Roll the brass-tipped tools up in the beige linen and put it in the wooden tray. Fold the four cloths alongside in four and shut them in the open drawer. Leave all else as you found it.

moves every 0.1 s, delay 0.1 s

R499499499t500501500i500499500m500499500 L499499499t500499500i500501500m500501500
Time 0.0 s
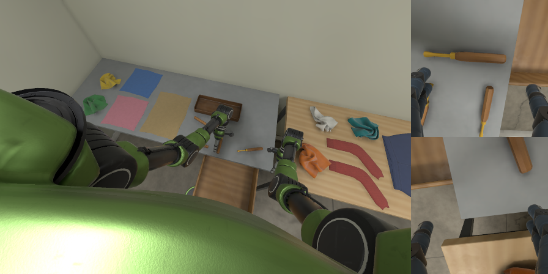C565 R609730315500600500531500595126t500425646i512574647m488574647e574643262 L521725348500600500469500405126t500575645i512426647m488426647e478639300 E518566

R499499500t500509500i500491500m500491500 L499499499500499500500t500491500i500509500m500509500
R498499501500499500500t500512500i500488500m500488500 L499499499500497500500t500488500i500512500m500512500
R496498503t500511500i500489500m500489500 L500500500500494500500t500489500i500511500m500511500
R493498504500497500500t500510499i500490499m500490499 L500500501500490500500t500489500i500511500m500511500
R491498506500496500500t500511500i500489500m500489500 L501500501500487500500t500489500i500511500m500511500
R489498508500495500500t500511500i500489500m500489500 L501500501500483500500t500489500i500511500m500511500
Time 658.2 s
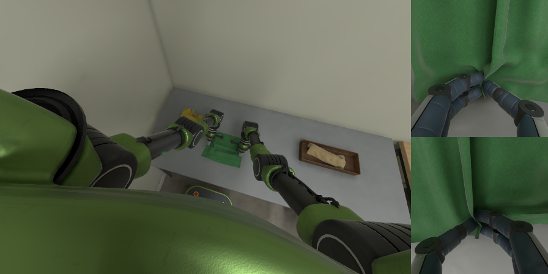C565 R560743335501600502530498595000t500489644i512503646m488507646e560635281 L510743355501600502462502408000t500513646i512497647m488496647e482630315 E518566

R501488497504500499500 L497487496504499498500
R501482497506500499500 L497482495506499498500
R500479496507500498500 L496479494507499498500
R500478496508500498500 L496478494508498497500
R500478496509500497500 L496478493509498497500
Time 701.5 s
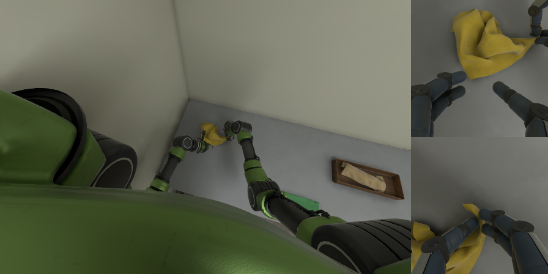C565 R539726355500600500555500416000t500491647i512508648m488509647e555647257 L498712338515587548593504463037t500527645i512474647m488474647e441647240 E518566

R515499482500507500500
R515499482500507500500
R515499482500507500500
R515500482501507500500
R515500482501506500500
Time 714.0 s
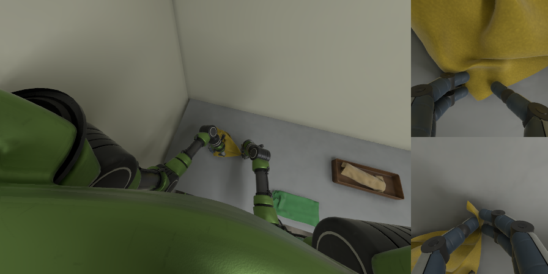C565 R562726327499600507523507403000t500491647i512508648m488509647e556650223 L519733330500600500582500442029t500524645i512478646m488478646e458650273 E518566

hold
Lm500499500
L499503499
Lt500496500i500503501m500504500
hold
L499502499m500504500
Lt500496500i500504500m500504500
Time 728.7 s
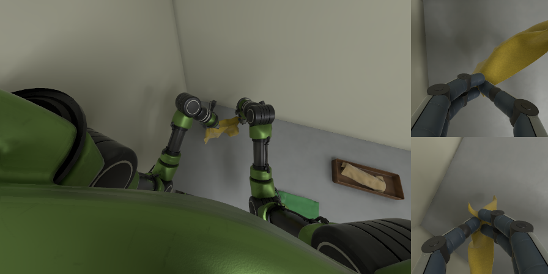C565 R546659352507597525538520410000t500492646i512507648m488508647e555649246 L506660341509595529591504458000t500507645i512498645m488494647e452651266 E518566

hold
hold
hold
hold
hold
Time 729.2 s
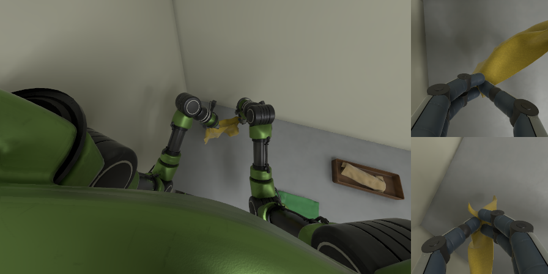C565 R546659352507597525538520410000t500492646i512507648m488508647e555649246 L506660341509595529591504458000t500507645i512498645m488494647e452651266 E518566

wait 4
R500499500 L500499499
R500499502 L500499501 B498500500
R501499505 L501499504 B495499500
R501499507 L501499507 B492499500
R502499509 L502499509 B490499500
R503499511 L502499511 B488499500
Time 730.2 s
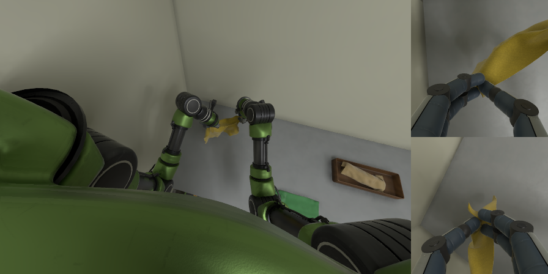C565 R546660354507597524538520410000t500492646i512507648m488508647e555649247 L507660342509595529591504458000t500507645i512498645m488494647e453651266 E518566

R503499514 L503499514 B487498500
R503499516 L503499517 B486498500
R504499518 L504500518 B485498500
R504500518 L504500518 B485498500
R503499518 L504499518 B485498500
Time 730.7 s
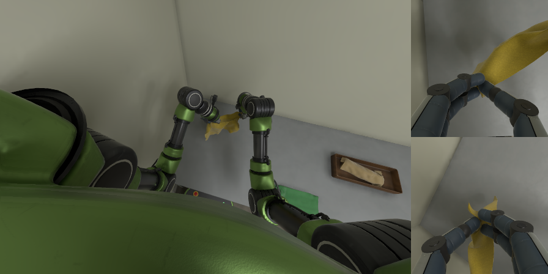C565 R547659361507597525538520410000t500492646i512507648m488508647e555647254 L508660350509595529591504458000t500507645i512498645m488494647e456650273 E518566

R503499517 L503499518 B485498500
R503499517 L503499517 B486498500
R503499515 L503499515 B488499500
R503499514 L503499513 B489499500
R502500512 L502500512 B491499500
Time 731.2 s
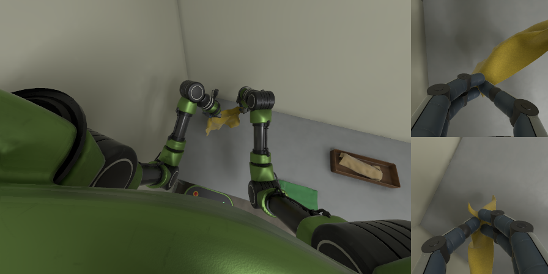C565 R549659368507597525538520410000t500492646i512507648m488508647e555646261 L509660357509595529591504458000t500507645i512498645m488494647e458649280 E518566

R502499509 L501499509 B493499500
R502499505 L501499506 B496499500
hold
hold
R500500500
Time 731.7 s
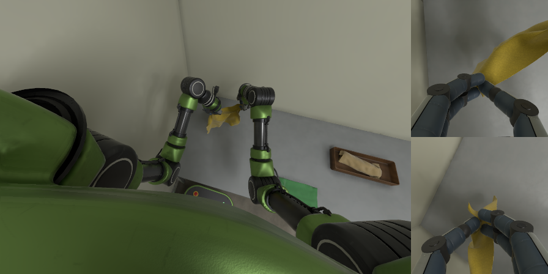C565 R550659372507597525538520410000t500492646i512507648m488508647e555645264 L510660361509595529591504458000t500507645i512498645m488494647e459649283 E518566

hold
L500499498
hold
hold
hold
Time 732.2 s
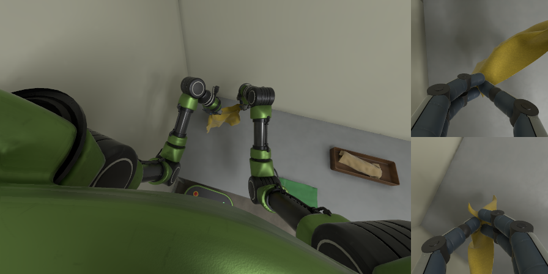C565 R549659372507597525538520410000t500492646i512507648m488508647e555645263 L510660361509595529591504458000t500507645i512498645m488494647e459649282 E518566

hold
hold
hold
R499501501 L499501501
R498504504 L498503504
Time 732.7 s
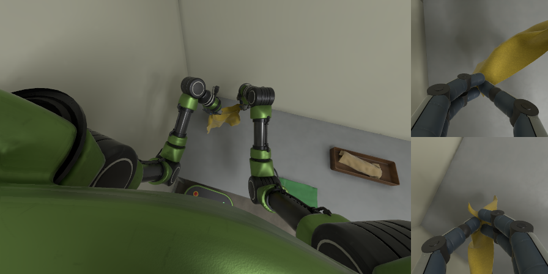C565 R549660372507597525538520410000t500492646i512507648m488508647e555645263 L510660361509595529591504458000t500507645i512498645m488494647e459649282 E518566

R497511510 L497509510
R497517512500500499500 L497515512
R499524505 L499522505
R501528493 L501527494
R504527479 L504527480
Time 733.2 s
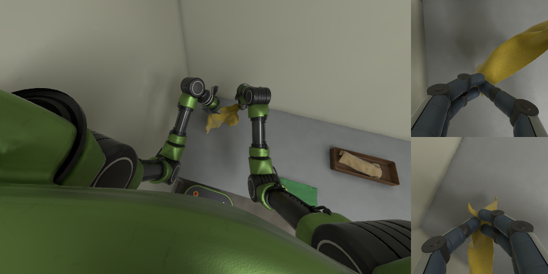C565 R549666375508597524538520410000t500492646i512507648m488508647e555644263 L509666364509595529591504458000t500507645i512498645m488494647e459649281 E518566

R507524469 L506524471
R508522464 L507521466
R509522464 L508521466
R508521465 L508522466500501500500
R508521465499501500500 L507522467
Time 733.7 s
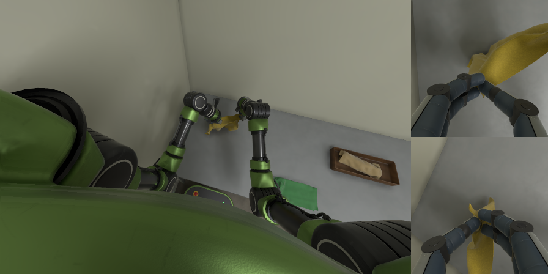C565 R551675365508597525538520410000t500493646i512507648m488508647e556648252 L512675354509595529591504458000t500507645i512498645m488494647e455650272 E518566

R508521465 L507522466
R508521465499501501500 L507521466500501500500
R508522464499501501500 L507522466
R508523465498501501500 L507523467500501500500
R507525466498501501500 L507524468500501500500
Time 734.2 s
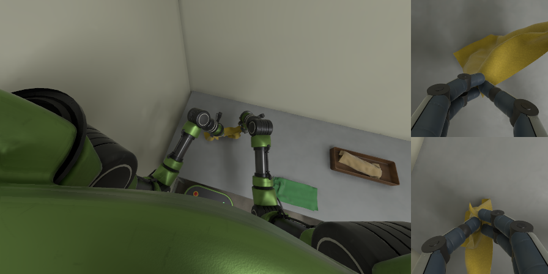C565 R555686349507597523537519409000t500493646i512507648m488508647e556651233 L515686339509595529590505457000t500507645i512498645m488494647e448650259 E518566

R507526468498502501500 L507526469499501500500
R507527469498502501500 L507527469499501500500
R507527470497502501500 L507527470499501500500
R507528470 L506528470499501500500
R507528470497501501500 L506529471499501500500
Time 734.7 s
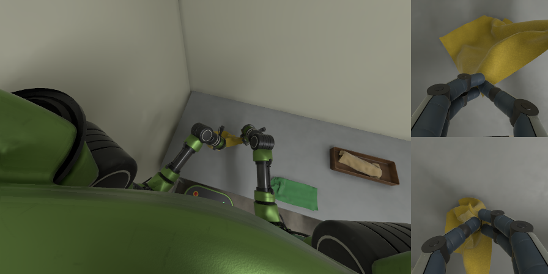C565 R557696337506598520534517408000t500493646i512507648m488508647e556650224 L518696328509596528590505456000t500507645i512498645m488494647e443650254 E518566

R506529470 L506529471499501500500
R506529471498501501500 L506529471498501501500
R506530471497502501500 L506529471
R507530471497502501500 L506529472498501501500
R507529472497502501500 L506530472497501501500
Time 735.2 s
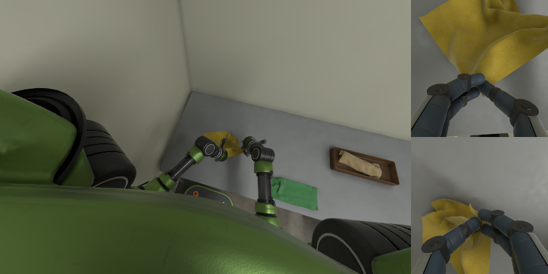C565 R560708325505599517533514407000t500493646i512507648m488508647e555649214 L521708316508596526589505455000t500507645i512498645m488494647e437649251 E518566

R506530471496501501500 L506530472497502501500
R506530472496501501500 L506530472497502501500
R506530472496501501500 L506530472497502500500
R506528475497502501500 L505528475497501500500
R505525477 L504525478498501500500
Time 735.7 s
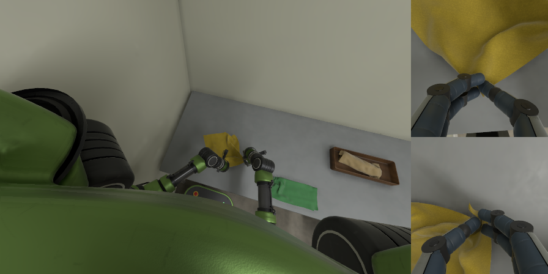C565 R563722313503599511530509405000t500493646i512507648m488508647e552648207 L524722304507597522588505453000t500507645i512498645m488494647e434648253 E518566

R503519483498501500500 L504519483498501500500
R502513489 L503513488
R501507494
hold
hold
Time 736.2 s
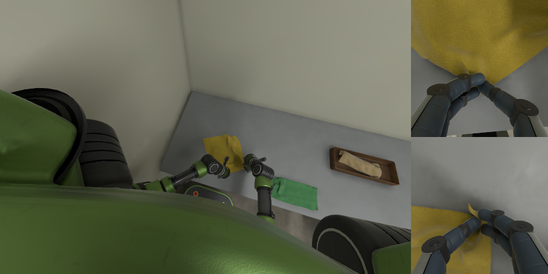C565 R564729307503600509529507405000t500493646i512507648m488508647e551647205 L525729298507598520587504452000t500507645i512498645m488494647e434649255 E518566

hold
L499500499
R500499499500500501500 L499500499500500501500
hold
hold
hold
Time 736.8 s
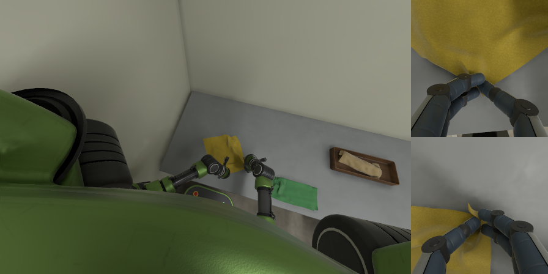C565 R565729307502600508529507405000t500493646i512507648m488508647e551647205 L525729298506598520587504452000t500507645i512498645m488494647e434649255 E518566

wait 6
Lt500493497i500502499m500508497
Lt500501499i500494501m500500499
Lt500512500i500483501m500488499
Lt500518500i500480501m500481499
Lt500517501i500482501
hold
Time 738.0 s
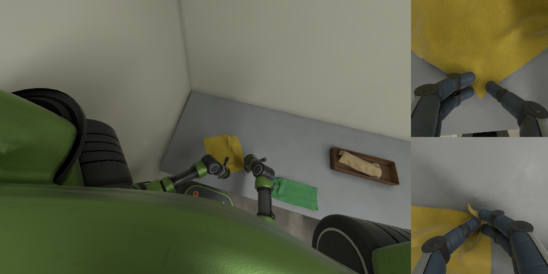C565 R565729307502600508529507405000t500493646i512507648m488508647e551647205 L525729298506598520587505452026t500522645i512480646m488479646e434649255 E518566

Lt500504500
hold
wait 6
L500497500
L500493500
L500485499
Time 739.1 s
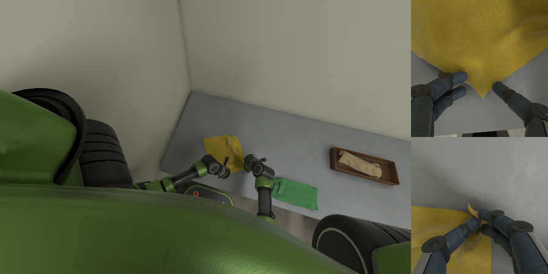C565 R565729307502600508529507405000t500493646i512507648m488508647e551647205 L525728298506598520587504452034t500526645i512475647m488475646e434649255 E518566

L500479500
L501475505
L502474512499501500500
L504478520499501501500
L506483527499501501500
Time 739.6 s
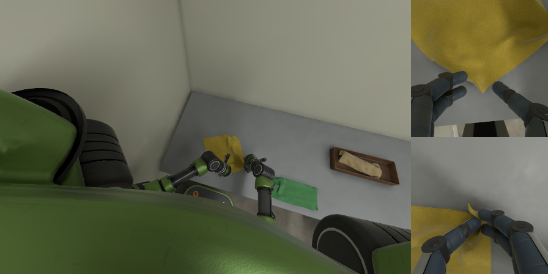C565 R565729307502600508529507405000t500493646i512507648m488508647e551647205 L526719301506598519587504451034t500526645i512475647m488475646e435649254 E518566

L506489532499501501500
L507492534
L507494534499501501500
L508495534
L508495534500501501500
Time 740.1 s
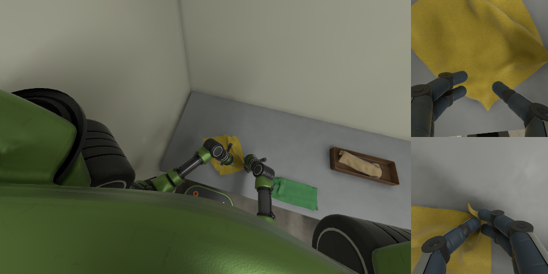C565 R565729307502600508529507405000t500493646i512507648m488508647e551647205 L528715315505598517586504450034t500526645i512475647m488475646e445650259 E518566

L508496534499501501500
L509497534
L510498534498502501500
L511499534497502501500
L512500533495502502500
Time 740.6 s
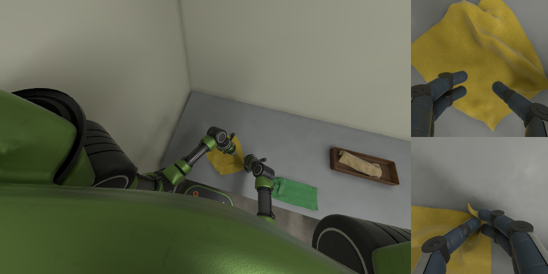C565 R565729307502600508529507405000t500493646i512507648m488508647e551647205 L532715328504599515585504448034t500526645i512475647m488475646e453651266 E518566

L514501532495502502500
L516502532495502502500
L517503531495502502500
R499500499 L518504531495502502500
L518505529495502502500
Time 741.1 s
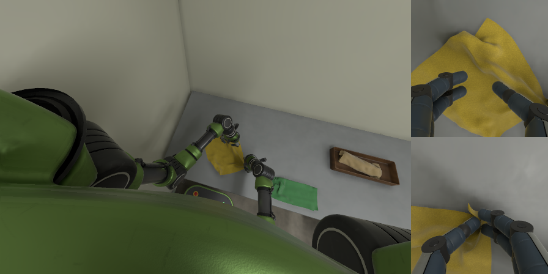C565 R564729307502600508529507405000t500493646i512507648m488508647e551647205 L538716341502600508584503445034t500526645i512475647m488475646e465648280 E518566

L519506528496502501500
L518506526496502501500
L516506523497502501500
L512505517497501501500
L508503510
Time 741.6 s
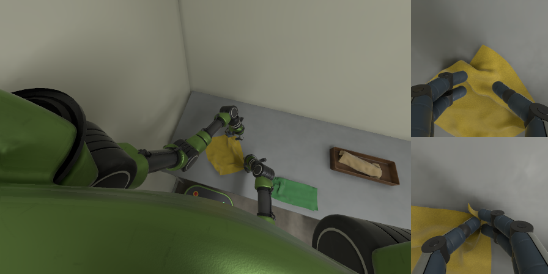C565 R564729307502600508529507405000t500493646i512507648m488508647e551647205 L546719352499600501582501443034t500526645i512475647m488475646e478641296 E518566

L503501505
hold
hold
hold
L501500499500499500500
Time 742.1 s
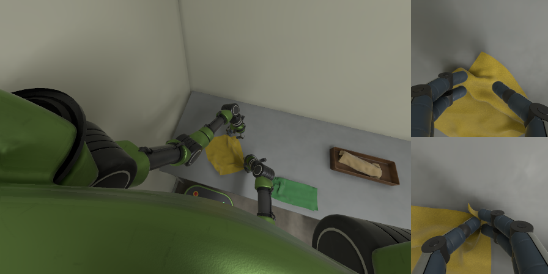C565 R564729307502600508529507405000t500493646i512507648m488508647e551647205 L548719355499600500582501443034t500526645i512475647m488475646e481638301 E518566

L502500499500498500500t500496499i500504499m500503499
L504502499500495500500t500498500i500501500m500501500
L504504498500492499500t500494499i500505499m500504499
L505508498500489499500t500501501i500499501m500499501
L505511498500487499500m500500501
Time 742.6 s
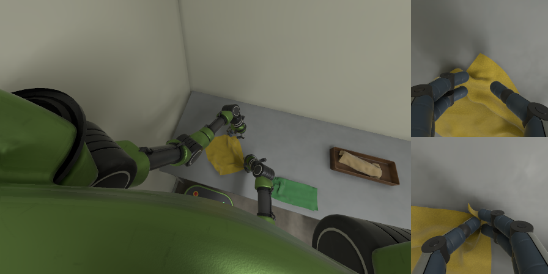C565 R564729307502600508529507405000t500493646i512507648m488508647e551647205 L549721354499600500585500448028t500522645i512478646m488477646e481638300 E518566

L505514498500486499500
L504516498500487500500t500501500i500499500
L502517498500489500500
L501517499500491500500
L500515499501494499500
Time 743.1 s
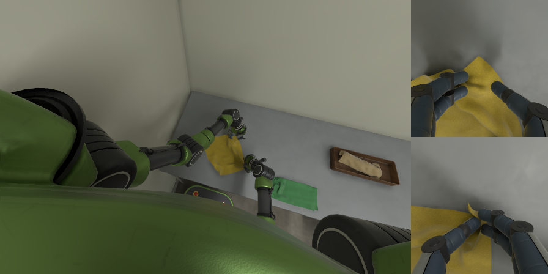C565 R564729307502600508529507405000t500493646i512507648m488508647e551647205 L551727354500600499593500464031t500525645i512476647m488477647e482638300 E518566

L500513499
L500510499
L500507499500499500500
hold
L499501499
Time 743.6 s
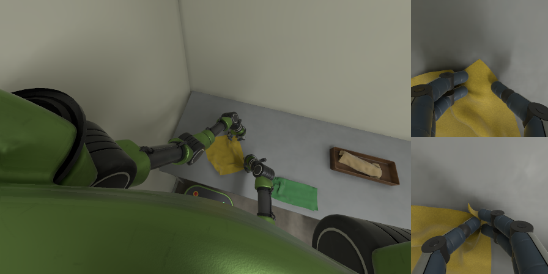C565 R564729307502600508529507405000t500493646i512507648m488508647e551647205 L551732354500600500595500468031t500525645i512476647m488477647e484637301 E518566

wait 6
L499500500
L499501499
L499503499
L499503499
L499504499
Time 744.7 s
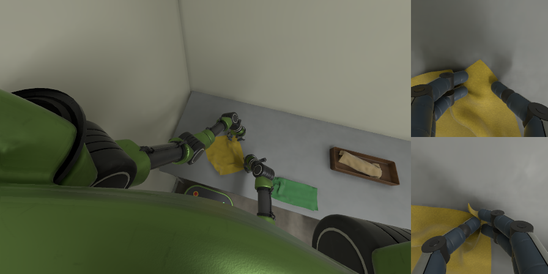C565 R564729307502600508529507405000t500493646i512507648m488508647e551647205 L551733354500600500595500469031t500525645i512476647m488477647e484636302 E518566

hold
L499503499m500499500
hold
hold
Lt500495500i500505500m500503501
hold
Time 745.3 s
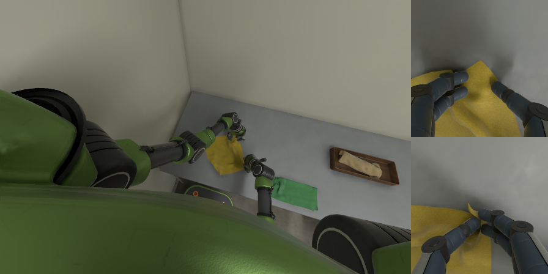C565 R564729307502600508529507405000t500493646i512507648m488508647e551647205 L551733354500600500595500469031t500525645i512477646m488477646e485636303 E518566

Lt500495500m500503501
L498502498t500495500i500504500m500504501
Lt500495500i500504500m500504501
Lt500495500i500504500
L499502498t500495500i500504500m500504500
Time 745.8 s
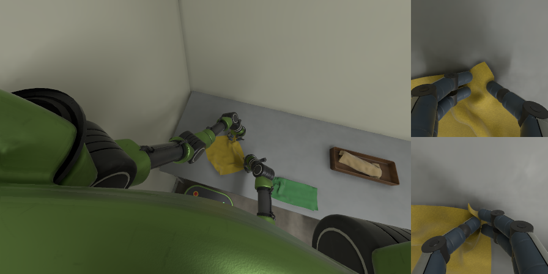C565 R564729307502600508529507405000t500493646i512507648m488508647e551647205 L551733354500600500595500469018t500517645i512483646m488482646e485636303 E518566

Lt500495500i500504500m500504500
Lt500495500i500504500m500504501
Lt500495500i500504500m500503501
Lt500495500i500504501m500503501
Lt500495500i500504501m500504501
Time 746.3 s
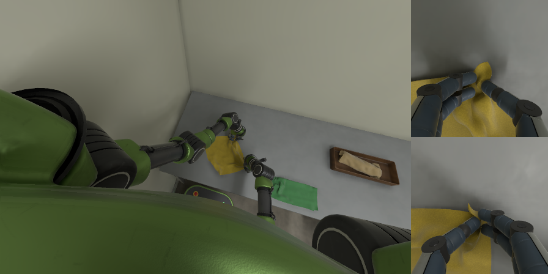C565 R564729307502600508529507405000t500493646i512507648m488508647e551647205 L551733354500600500595500469005t500510646i512488646m488488646e485636303 E518566

Lt500495500i500505500m500504501
L498503498t500494500i500506500m500504500
Li500506500m500505500
Li500505500
L498503498i500505499m500502500
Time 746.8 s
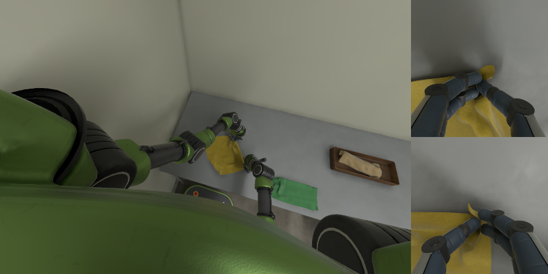C565 R564729307502600508529507405000t500493646i512507648m488508647e551647205 L551733354500600500595500469000t500505646i512495647m488492647e485636303 E518566

L498503498t500493497i500504498m500503499
Lt500490496i500506497m500506498
L498502498t500488494i500508496m500507497
hold
Li500507497
L498502498
hold
L498503498
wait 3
L498502498
hold
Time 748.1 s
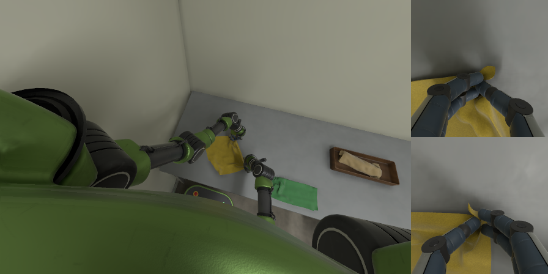C565 R564729307502600508529507405000t500493646i512507648m488507647e551647205 L551733354500600500595500469000t500503646i512496647m488493647e484636303 E518566

hold
L498503498
hold
hold
hold
L498502498
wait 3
R499498500 L498501498
L498499497
R499496501 L498495496
R500494501 L498491496500499500500
R500492502 L498487496
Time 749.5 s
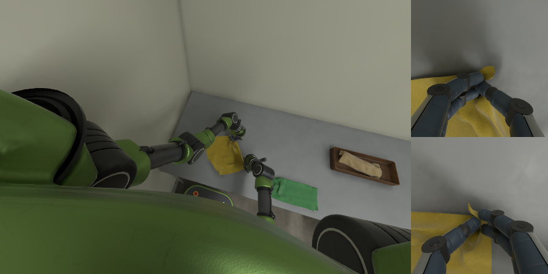C565 R564728307502600508529507405000t500493646i512507648m488507647e551647205 L551733354500600500595500469000t500503646i512496647m488493647e484637302 E518566

R499491501 L497485495501498500500
R499492502500500499500 L497484495501498500500t500491496
R499492502 L497485496
R499494502 L499488497500499500500
R499496501 L499493498
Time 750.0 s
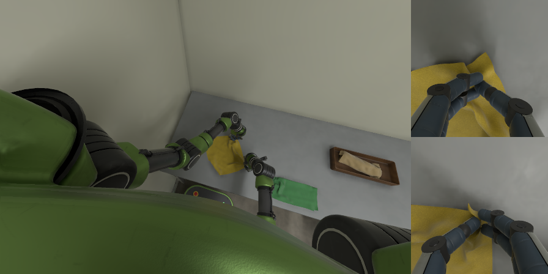C565 R564725308503600508529507405000t500493646i512507648m488507647e551647205 L550727352500600500596500471000t500502646i512496647m488494646e480640297 E518566

Lt500503500i500500499m500499501
L499498499
hold
Lt500499499i500502499m500501499
Lm500502499
